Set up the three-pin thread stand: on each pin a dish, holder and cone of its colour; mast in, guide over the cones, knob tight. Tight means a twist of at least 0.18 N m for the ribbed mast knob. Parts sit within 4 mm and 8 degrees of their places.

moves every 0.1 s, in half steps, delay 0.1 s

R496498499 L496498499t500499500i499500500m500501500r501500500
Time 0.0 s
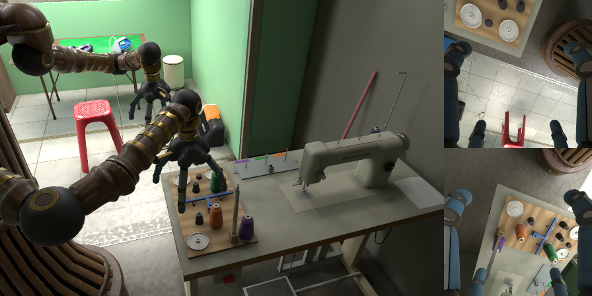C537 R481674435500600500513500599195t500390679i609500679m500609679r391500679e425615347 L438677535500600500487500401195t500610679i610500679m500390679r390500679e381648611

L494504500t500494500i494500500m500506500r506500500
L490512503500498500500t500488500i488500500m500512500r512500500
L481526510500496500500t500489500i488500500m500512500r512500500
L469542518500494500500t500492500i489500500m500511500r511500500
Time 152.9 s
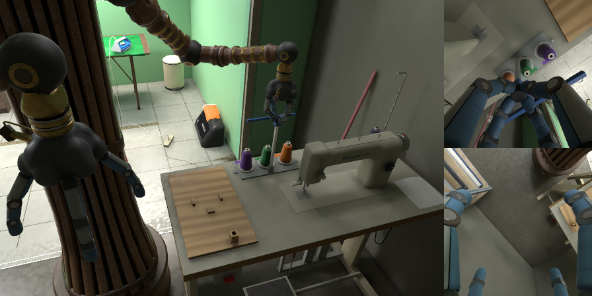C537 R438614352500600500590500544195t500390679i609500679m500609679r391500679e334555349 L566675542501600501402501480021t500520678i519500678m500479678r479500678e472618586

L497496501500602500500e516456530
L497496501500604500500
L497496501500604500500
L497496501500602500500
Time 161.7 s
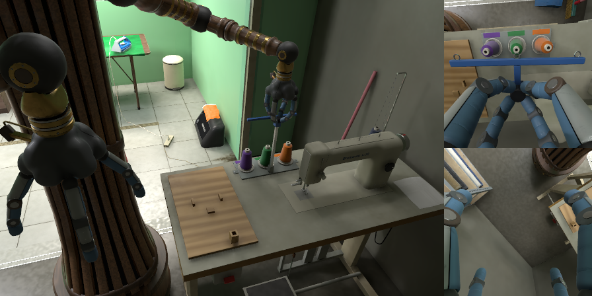C537 R438614352500600500590500544195t500390679i609500679m500609679r391500679e334555349 L566676542500600499573500568021t500519678i519500679m500479678r479500678e480592600

L497498501500594500500e506500496
L497498501501594498500e503502497
L497496503501588498500e503502497
L495496502500558500500
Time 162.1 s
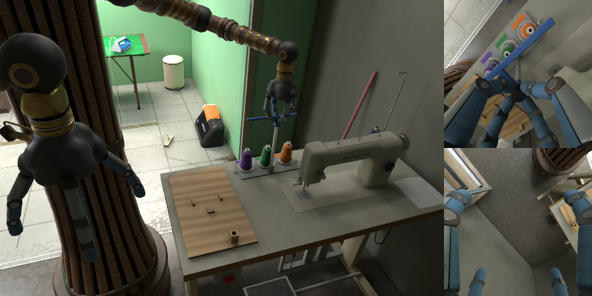C537 R438614352500600500590500544195t500390679i609500679m500609679r391500679e334555349 L566675542500600500599500514021t500519678i519500679m499479678r479501678e480592600

L497498501500522500500
Li481502489r521496488
hold
hold
hold
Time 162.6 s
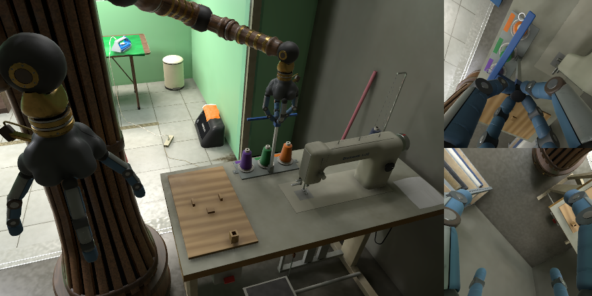C537 R438614352500600500590500544195t500390679i609500679m500609679r391500679e334555349 L566676542500600500600500505021t500519678i519499678m499479678r479501678e480591600

Lt500493497i489502495m501511495r512497494e498514493
L495498502500498500500t500499500i499500500m500501500r501500500e496526490
L495498502500492500500t500501500i501500500m500499500r499500500e494530487
L497498501500482500500t500501499i501500499m500499499r499500499e495530485
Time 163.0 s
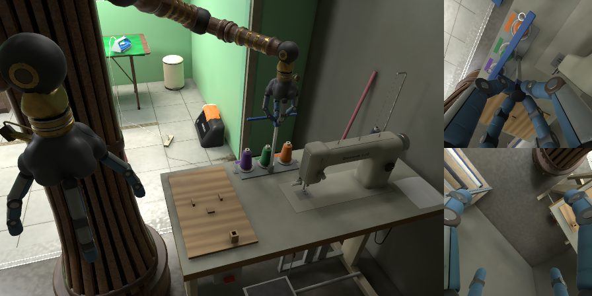C537 R438614352500600500590500544195t500390679i609500679m500609679r391500679e334555349 L566675542500600499600500510025t500521679i521499679m498477679r477502679e478595599

L497498501500448500500t500502499i502500499m500498499r499500499
L496498499500416500500t500502499i502500499m500498499r498500499
L496496499500402500500t500505500i506500500m501495500r495499500e491546475
L497498501500400500500m501497501r496499501
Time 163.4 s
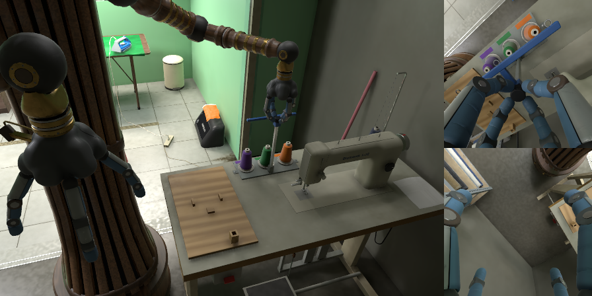C537 R438614352500600500590500544195t500390679i609500679m500609679r391500679e334555349 L566675542500600499581500558030t500524678i524499678m499475678r475501678e475604595

L497498501500398500500r498499501
L497498501500396500500e491550464
L496498500502402501500i500501500
L496498500502412501500e499528476
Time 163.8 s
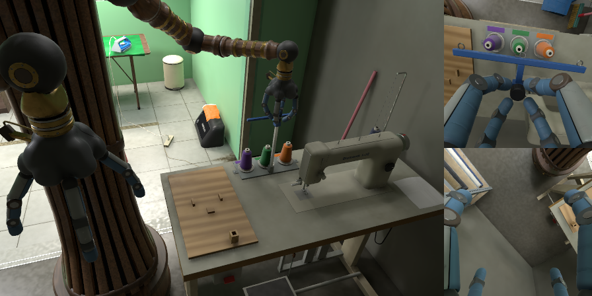C537 R438614352500600500590500544195t500390679i609500679m500609679r391500679e334555349 L566675542501600499518501598034t500527678i527500679m499473679r473501679e472614589

L497498501500416500500
L497498501500408500500
L497498501500398500500
L498498499500394500500
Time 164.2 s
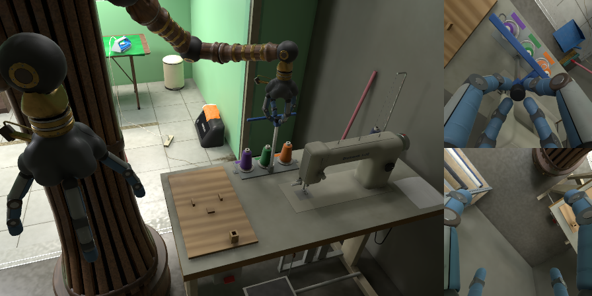C537 R438614352500600500590500544195t500390679i609500679m500609679r391500679e334555349 L566675542501600499441501581034t500527678i527500679m499473679r473501679e471622583

L496498499500394500500e496546449
L496498500502394501500
L497500501500396500500
L497498501500396500500e500534446
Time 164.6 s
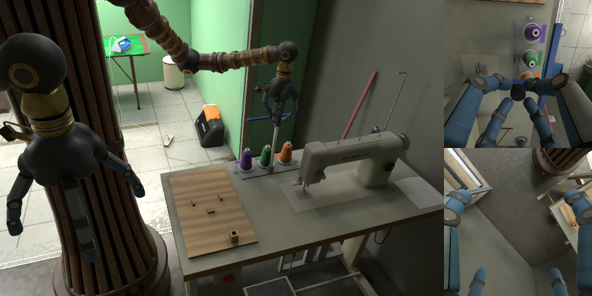C537 R438614352500600500590500544195t500390679i609500679m500609679r391500679e334555349 L566675542501600499401501514034t500527678i527500679m499473679r473501679e469631572

L497498503500408500500
L497500501502448501500
L497498501502484501500
hold
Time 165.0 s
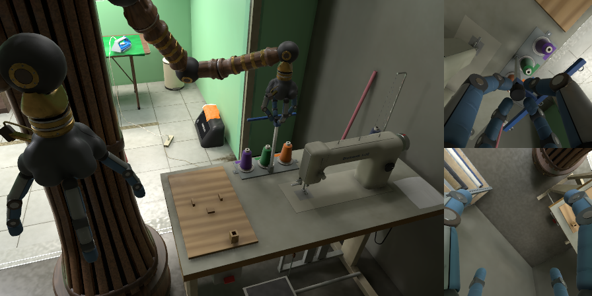C537 R438614352500600500590500544195t500390679i609500679m500609679r391500679e334555349 L566675542500600500402500480034t500527678i527500679m499473679r473501679e469635566

hold
Lt500497500i497500500m501504500r504499500
L497498501501502498500t500496500i496500500m501505500r505499500e504492512
L497498501501506498500t500496500i496500500m500505500r506500499e503486520
L497498503500514500500t500496500i495500500m500505500r506500499e505482526
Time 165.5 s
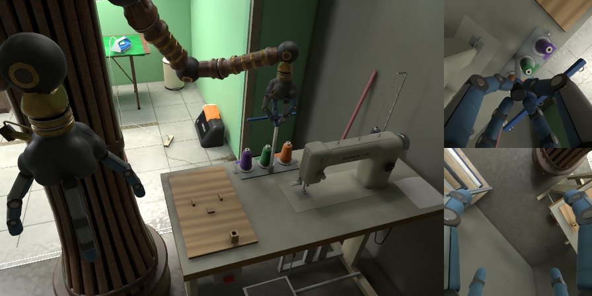C537 R438614352500600500590500544195t500390679i609500679m500609679r391500679e334555349 L566675542501600501402501481028t500524678i525500679m500476679r476500679e469633568

L497498501498526499500t500496500i495500500m500505500r505500500e509468542
L497498501498542499500t500501500i498500500m500501500r499500500e511454558
L495500502500566500500t500496498i493500496m500508496r507500496
L496500500500584500500t500490494i485501491m501515491r515499491
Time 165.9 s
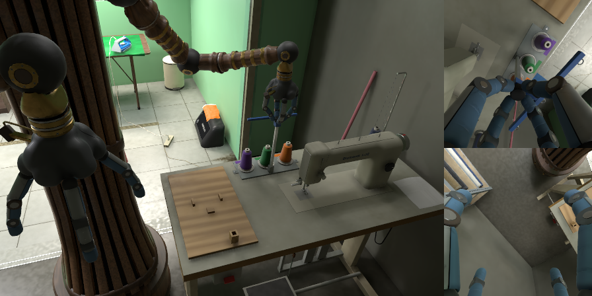C537 R438614352500600500590500544195t500390679i609500679m500609679r391500679e334555349 L566675542501600501400501507024t500523679i522499679m499479680r478501679e470625579

L496498499499592502500t500486492i481502488m501520488r521499488
L498496499500594500500m503519489r520497489
L497496501498596499500i483506490m505518489r519495489
L497496501498596499500i483507491m507518490r520494489
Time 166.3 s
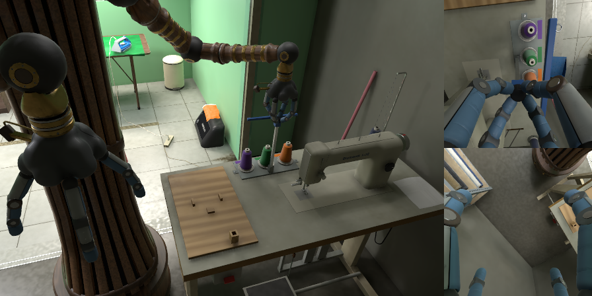C537 R438614352500600500590500544195t500390679i609500679m500609679r391500679e334555349 L566676541501600500434500575020t500521678i520495677m496481678r481504678e472616588

L497496501500594500500i483510491r518492490
L497496501500592500500t500488494i482512490m509518490r517490490e518462520
L497496501500584500500i482514490m510518490r516489491e508492501
L497496501500572500500i481518489m512517490r515487491e506498496
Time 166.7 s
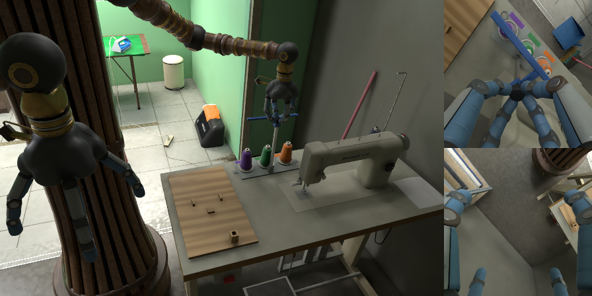C537 R438614352500600500590500544195t500390679i609500679m500609679r391500679e334555349 L567676541501600500488500599019t500520677i521492678m494482677r483505677e474609592

L498496499500556500500m514516490r515486491
L497496501500542500500e507498498
L497496503500528500500t499486493m515514492r513489493e501510492
L497496503500520500500t499486492m515512493r512495493
